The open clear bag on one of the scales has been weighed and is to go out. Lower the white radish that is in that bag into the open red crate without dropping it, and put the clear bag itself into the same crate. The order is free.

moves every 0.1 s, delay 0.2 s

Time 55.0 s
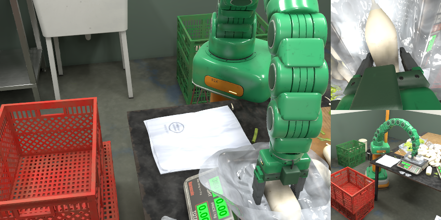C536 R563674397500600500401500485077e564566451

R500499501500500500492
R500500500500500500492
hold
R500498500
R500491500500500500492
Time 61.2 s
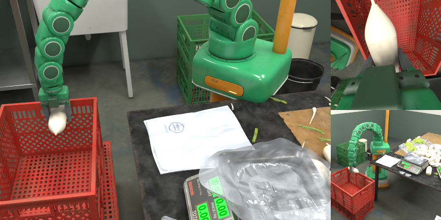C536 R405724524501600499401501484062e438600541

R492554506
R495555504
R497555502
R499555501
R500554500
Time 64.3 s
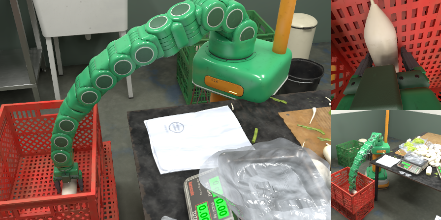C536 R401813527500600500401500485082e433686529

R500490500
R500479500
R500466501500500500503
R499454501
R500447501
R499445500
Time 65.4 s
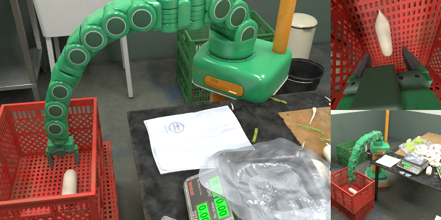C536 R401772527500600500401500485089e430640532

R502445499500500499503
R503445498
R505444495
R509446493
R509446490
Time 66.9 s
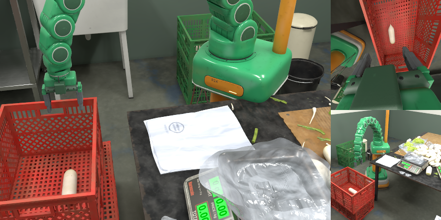C536 R421690505499600500401499484092e457567528

R530465468
R531466466
R532467466
R533470466
R533472464
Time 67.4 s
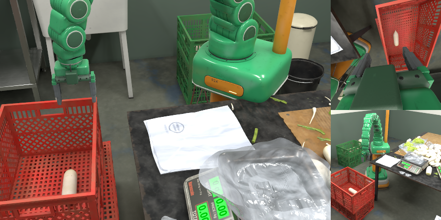C536 R437671488499600500401499484092e474552517

R533472464
R535473464
R536476462
R536478461
R536480461
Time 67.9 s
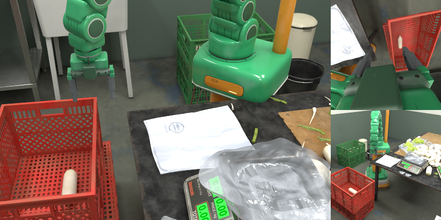C536 R456656469499600501401499485092e491542506

R536482461499500499500
R536483460
R537485460
R538488461
R538490460
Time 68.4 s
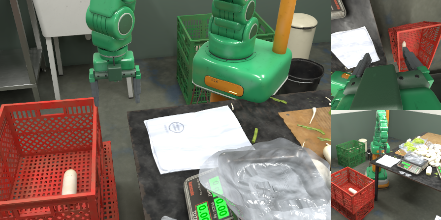C536 R475645448499600500401499485092e508538493

R537491459
R538492460
R538493460
R538494459
R538497460
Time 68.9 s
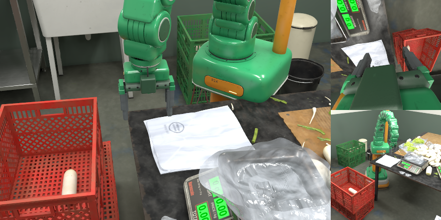C536 R496640427499600500401500485092e523539478

R538499460
R537500460
R536502461
R534504464
R526503472
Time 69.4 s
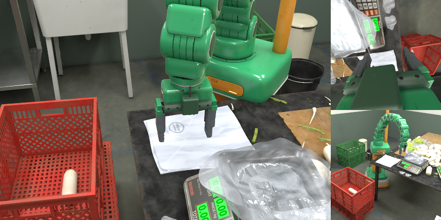C536 R516639404499600500401499485092e536546463

R517502481499500499500
R508503490
R502501497
hold
hold
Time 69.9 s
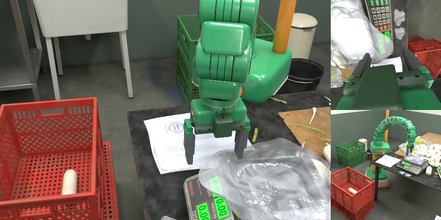C536 R526641394500600500401500485092e540551457

hold
hold
R499509500
R499519500
R499531499
R499538499500500500497
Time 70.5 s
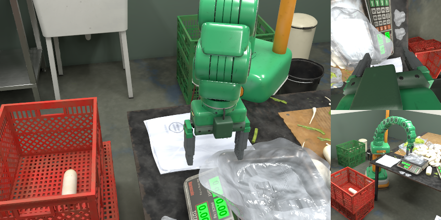C536 R526644394500600500401500485092e539553456

R499541501
R499538500
R500531500499500500486
R500522500
R500512500
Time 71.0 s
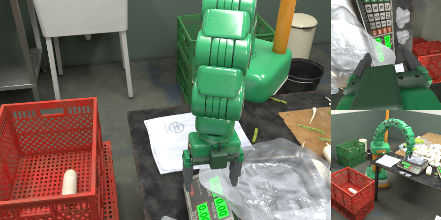C536 R526664394500600500401500485082e538564451

hold
hold
R500500501501500500460
R500500500501500500460
R500500500500500500460
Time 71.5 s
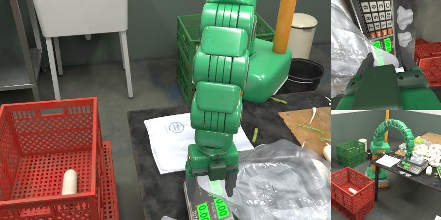C536 R526668394500600500401500485068e538565450

R500500500500500500490
R500499500500500500490
R500499500500500500490
R500500500500500500470
hold
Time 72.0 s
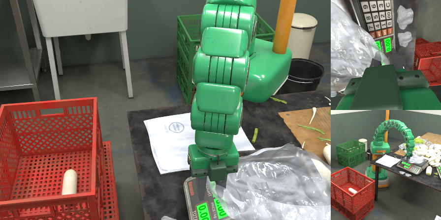C536 R526668393500600500401500485023e538565450

hold
hold
R500498501
R500491501
R500483500
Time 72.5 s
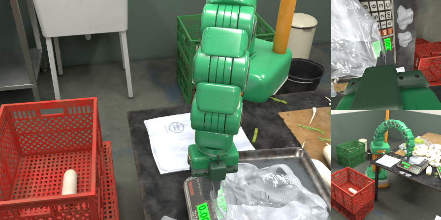C536 R526668394500600500401500485006e538565450

R500471500
R500461499
R500454499
R500451500
R499450501
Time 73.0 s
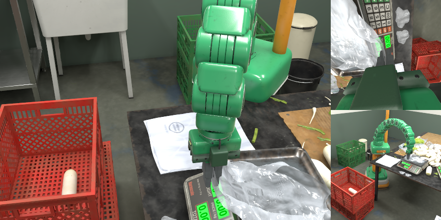C536 R526654394500600500401500485006e539556454

R498450502
R498449503
R497451504
R495452505
R493453506
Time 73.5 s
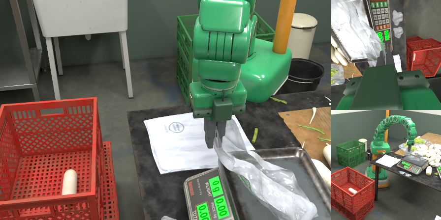C536 R525626394500600500401500485006e538544460

R492455507
R492460508
R493470506
R495481504
R497490503
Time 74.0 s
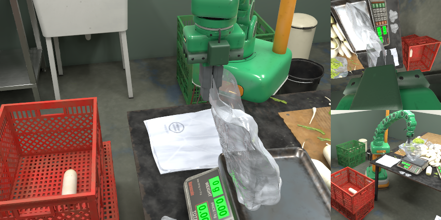C536 R521602398500600500401500485006e535537464

hold
hold
hold
hold
hold
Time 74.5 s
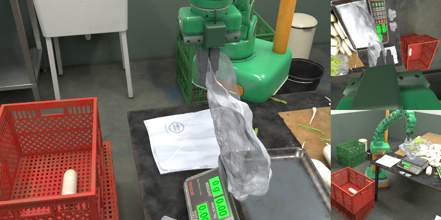C536 R520598399500600500401500485006e534537464

R499500501
R493501506
R485501512
R475502521
R467505528
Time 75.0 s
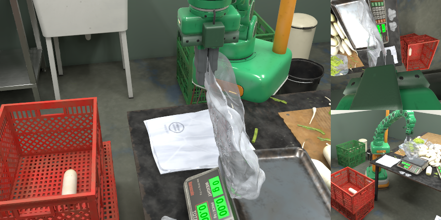C536 R518599400500600500401500485006e533535467

R462505533
R460504535500500501500
R459505535
R458505535
R459504535
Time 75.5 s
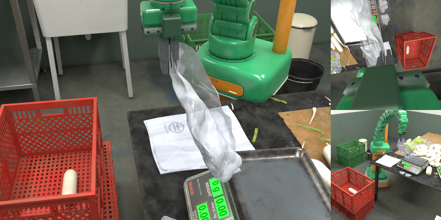C536 R499601417500600500401500485006e523528481

R459506535
R459505535
R459505535
R459506535
R459508536
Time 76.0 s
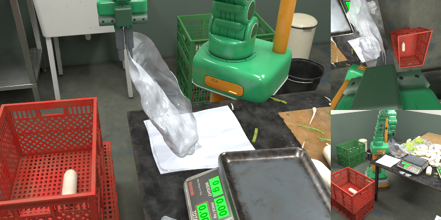C536 R476604436500600500401500485006e510525494

R459509535
R459510534
R459511534
R460513534
R461515534
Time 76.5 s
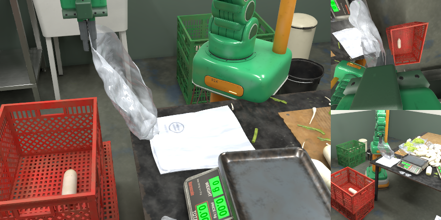C536 R454610455501600500401500485006e495527506

R462516534
R462517534
R462519533
R462521532
R462522532
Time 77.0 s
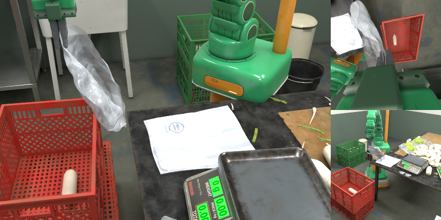C536 R432618474501600500401501485006e480532517

R463524531
R464526531
R465528530
R465529530
R466531529
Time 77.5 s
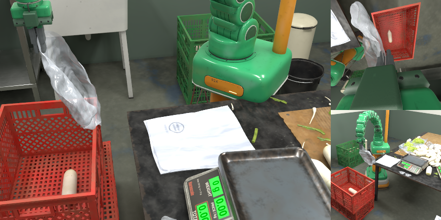C536 R412632491501600500401501484006e464543525

R468534527
R470537524
R473540522
R477545520
R480547517
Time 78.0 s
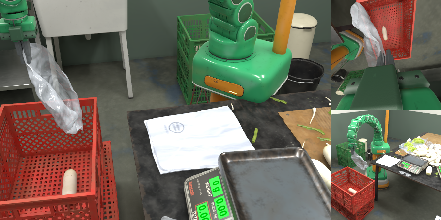C536 R394650506501600500401501484006e450558531

R483549513
R487552510
R491552507
R493552505
R496554502
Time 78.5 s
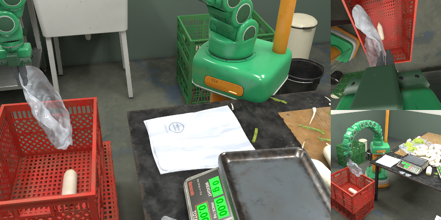C536 R385677514501600500401501484006e439577532

R498554500500501501500
R499554499
R501555499
R501554497
R500555498
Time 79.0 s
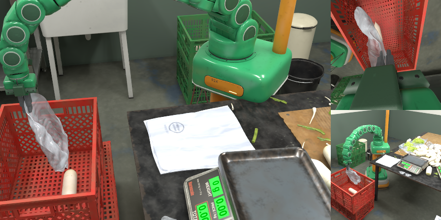C536 R383707515501600500401501485006e433599529

R501555498
R500554498
R500554497
R500554497500499501500
R501555498
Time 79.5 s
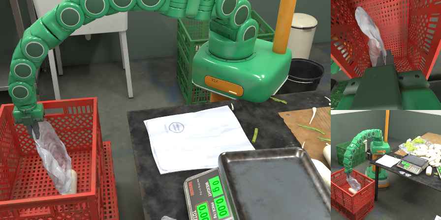C536 R383736515501600500401501485006e429623525

R501555498
R500552498
R500549497
R501545497
R501541498e504542497
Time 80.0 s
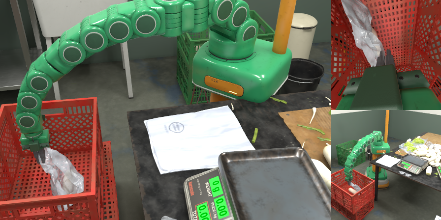C536 R383765515501600501401501485006e428650522

R499531497
R502524498
R500512497499500501500
R500504497
hold
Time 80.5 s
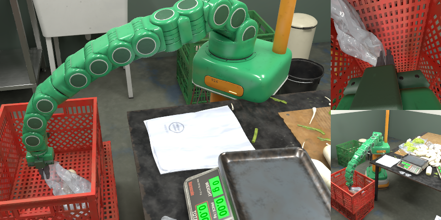C536 R384783515501600501401501485006e429666521

hold
hold
hold
hold
R500499500500500500527
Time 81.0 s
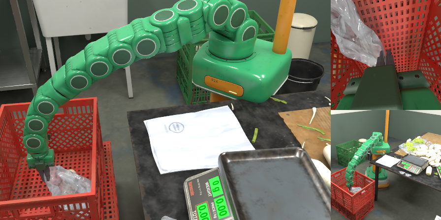C536 R384784515500600500401500485006e429666521

hold
hold
R500500500
hold
hold
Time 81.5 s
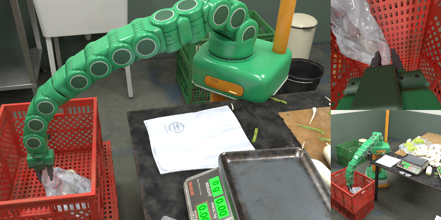C536 R384783515500600500401500485033e429666521

R500496500500500500520
R500487500
R499475500500500500540
R499464500500500500539
R501456501500500499527
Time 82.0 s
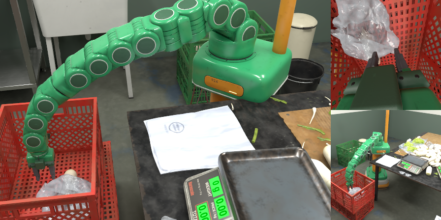C536 R384780515500600500401500485060e429660521

R500450501
R501447501
R501445500
R500444500
R500444501
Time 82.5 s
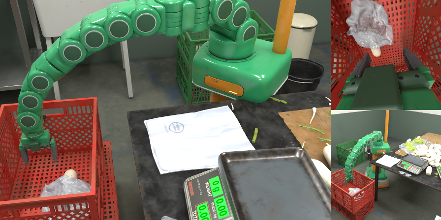C536 R384754515499600499401499485094e429633523

R501446502
R500447501
R500454501
R500466501501500499500
R501480501
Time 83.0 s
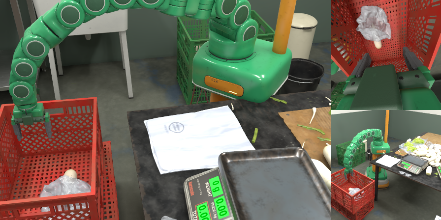C536 R383724514499600499401499484094e432608528

R500490500
hold
hold
hold
R501500500
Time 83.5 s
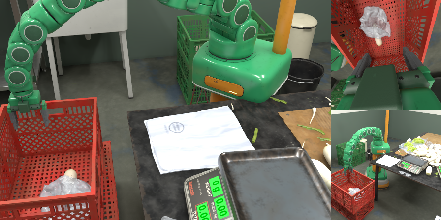C536 R383717515500600500401500484094e432604528

hold
hold
hold
hold
hold
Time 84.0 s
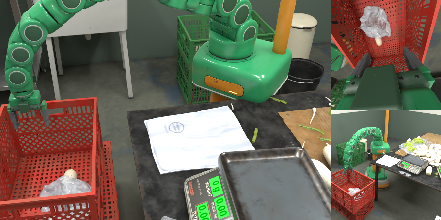C536 R384717515500600500401500484094e432604528

hold
hold
hold
hold
hold
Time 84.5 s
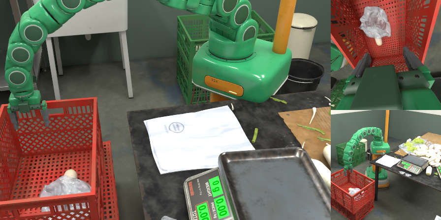C536 R384717515500600500401500484094e432604528

done
